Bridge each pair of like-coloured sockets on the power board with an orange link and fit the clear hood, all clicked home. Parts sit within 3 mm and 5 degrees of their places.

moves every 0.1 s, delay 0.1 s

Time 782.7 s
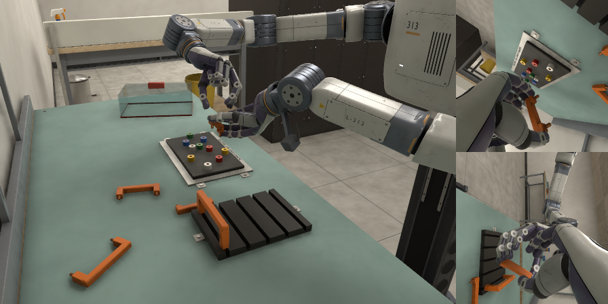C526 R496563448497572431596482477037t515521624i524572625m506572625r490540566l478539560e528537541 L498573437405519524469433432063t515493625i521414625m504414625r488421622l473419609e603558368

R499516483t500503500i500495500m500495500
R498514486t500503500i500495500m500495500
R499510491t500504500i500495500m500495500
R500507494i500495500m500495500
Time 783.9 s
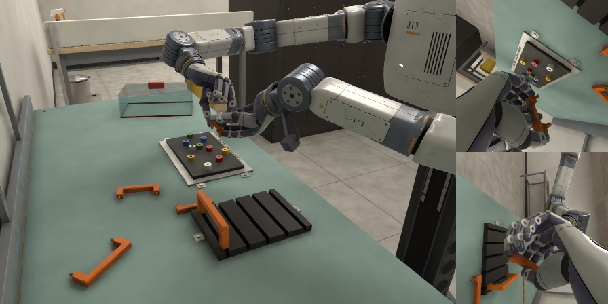C526 R496571440497572430596482477012t515534625i524560626m506561626r490540566l479539560e528539534 L498573437405519524469433432063t515493625i521414625m504414625r488421622l473419609e603558368

Rt507545472i495473487m499475485r500500497l501500497
Rt508549466i494471484m498473483r500500497
Ri494471484r500500497l501501497
Rr500500497 Lt500486499i500509500m500505500
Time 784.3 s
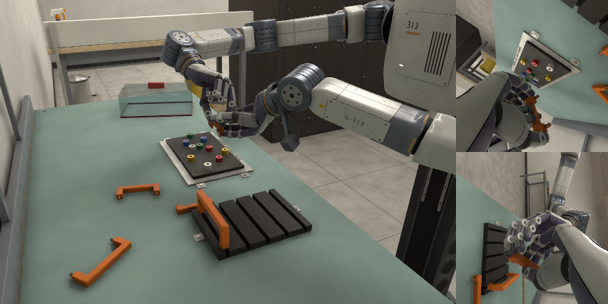C526 R496571440497572430596482477007t515536623i524558625m506558625r490540563l479539557e528539534 L498573437405519524469433432063t515493625i521415625m504414625r488421622l473419609e603558368

Ri494470484r500500497l500500498 L501500499t501500500i500501500m500501500
Rr500500497l500500498 Lt500502500i500498500m500498500r500498500l500498500
L500500500t500504500i500496500m500496500r500495500l500495500
Rr500501497l500501498 Lt500510500i500489500m500490500r500483500l500485497
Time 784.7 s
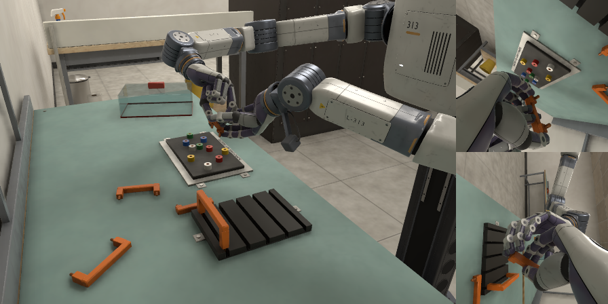C526 R496571440497572430596482477007t515536623i524558626m507558625r491540559l479540554e528539534 L498573437405519524469433432068t515495625i521412625m504412625r488420622l473417609e603558368

R500500501501501499500 Lt500516499i500483499m500483500r500476500l500481494
R498503508503504498500 L505499499t500512499i500488500m500487500
R494506519508509496500m497473483r499501499l500501499 L514498496
R488512535514516493500 L520498494504496499500l499498499
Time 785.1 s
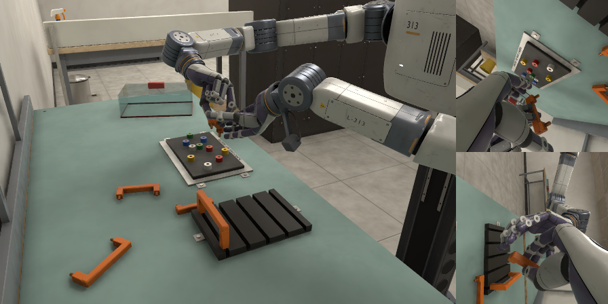C526 R495571442496574432595481474007t515536623i524558626m507558625r491541557l479541552e528539535 L499572437405519524469433432096t515510624i521395625m504396626r487396622l473398603e603558368

R484516549520522490500 L520499492509489497500
R480522559524527488500r500502499l500500499 L512504492516479494500
R477523564526529487500 L500510492523470492500
R477524564526530486500 L490513493528464490500
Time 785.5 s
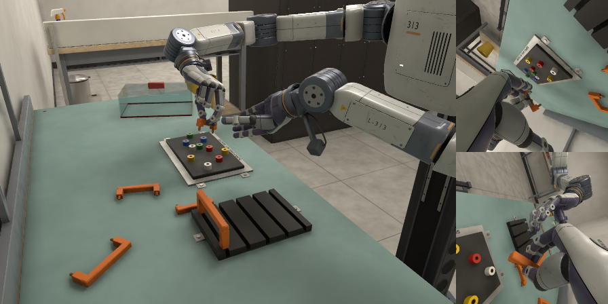C526 R488579462490590458579481441007t515536623i524558626m507558625r490542556l478542551e530537547 L505573433403522509481446418096t515511623i521398625m504395625r487395622l472397603e610561364

R477525562526529486500 L486514494531462490500
R479525554523526488500 L485513493531461489500
R483526543518520491500 L484514492531461489500
R490523527512513495500 L483513491531460489500
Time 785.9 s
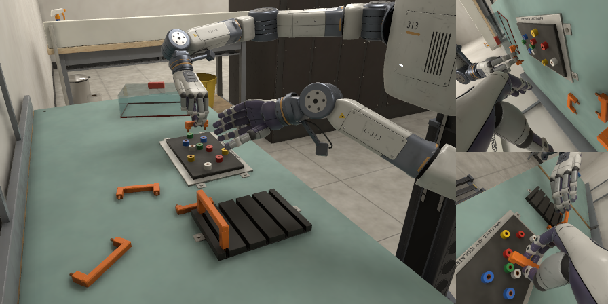C526 R479589486497600492549494413007t515536623i524558626m507558625r490543556l478542551e531533555 L500579429412539473522483404096t515511623i521398625m504395625r487395622l472397603e611576373

R495519514506506497500 L483514491531460489500
R499511504502502499500 L483513490531460489500e485515544
R500505500 L483514490531460489500e480500531
R500501499 L482513488531460489500e476489522
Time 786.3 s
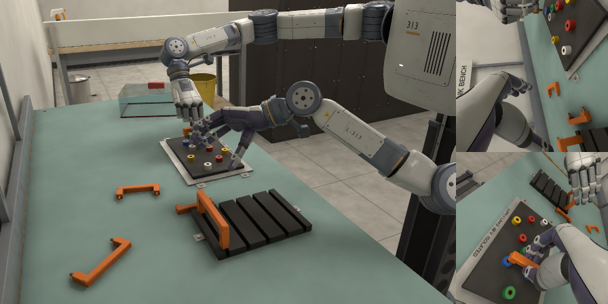C526 R478596492501600500541500409007t515536623i524558626m507558625r490543556l478542551e531535554 L495585425440566455569513428096t515511623i521398625m504395625r487395622l472397603e606587392

L482513488530460489500e476489527
L482513487530461489500e475484526
L482514488531461489500e474476516
L482514486530461490500e473465502
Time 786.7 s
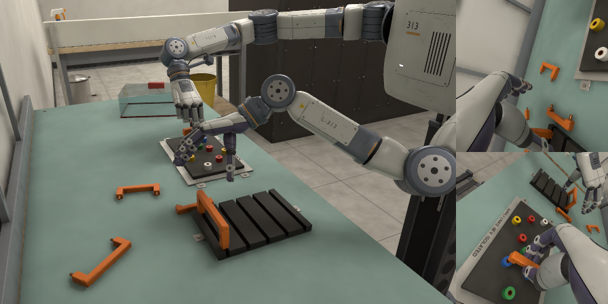C526 R477596492500600500541500409007t515536623i524558626m507558625r490543556l478542551e531535554 L489591420474590464596520481096t515511623i521398625m504395625r487395622l472397603e597583401

L484514485529462490500e473460496
L487511487525468491500e479464497
L491507491518477494500e485473498
L495504495511486497500e492485499
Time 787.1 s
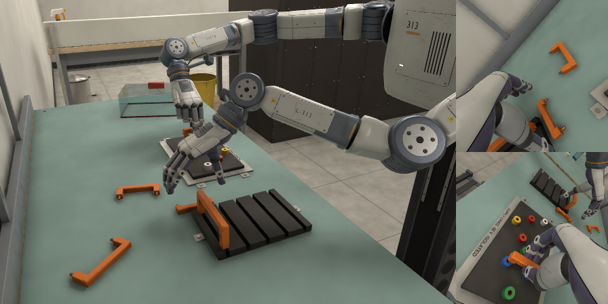C526 R477596492500600500541500409007t515536623i524558626m507558625r490543556l478542551e531535554 L484597416497600493595505532096t515511623i521398625m504395625r487395622l472397603e587569401

L498502498e497494499
hold
L500500500500500500500
hold
hold
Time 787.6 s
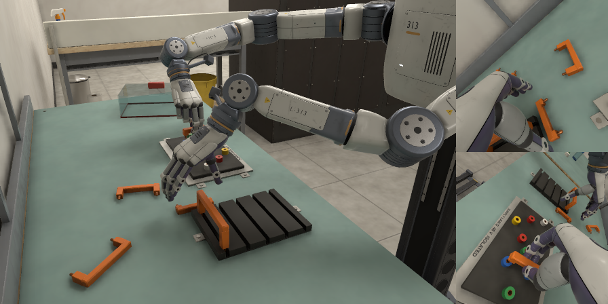C526 R477596492500600500541500409007t515536623i524558626m507558625r490543556l478542551e531535554 L483598415499600500591501540096t515511623i521398625m504395625r487395622l472397603e585565401

R500502500499500500500
R500504500498501499500
R499507501497502498500
R499508501497502498500
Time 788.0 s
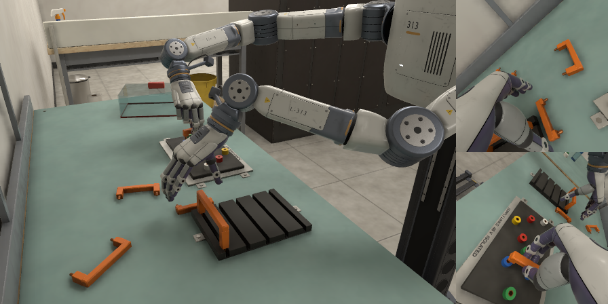C526 R478597492501600498540498409007t515536623i524558626m507558625r490543556l478542551e531536554 L483598415499600500591501540096t515511623i521398625m504395625r487395622l472397603e585565401

R500508500
R500505499499500500500
hold
R500500500
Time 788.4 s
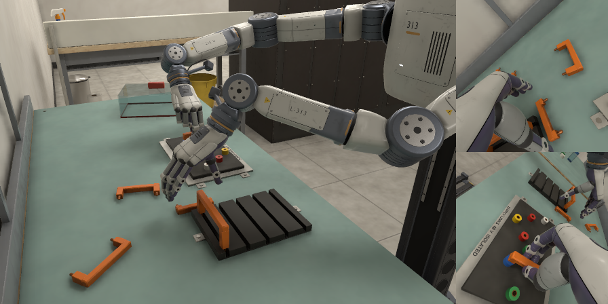C526 R477600492502600496539495408007t515536623i524558626m507558625r490543556l478542551e532538554 L483598415499600500591501540096t515511623i521398625m504395625r487395622l472397603e585565401

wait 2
R500507500
R500513500
R500517500
R500521500
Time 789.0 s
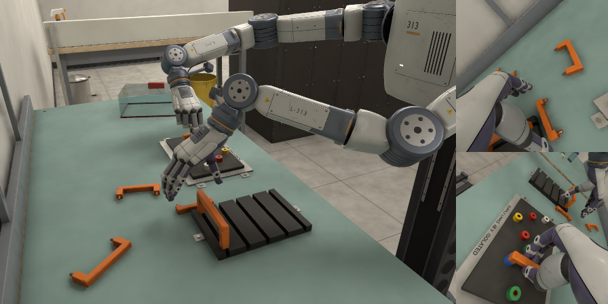C526 R477601492502600495539495408007t515536623i524558625m507558625r490543556l478542551e532538554 L484598415499600500591501540096t515511623i521398625m504395625r487395622l472397603e585565401

R500521500
R500519500
R499512501t509549466i494472485m497474485
R499505501
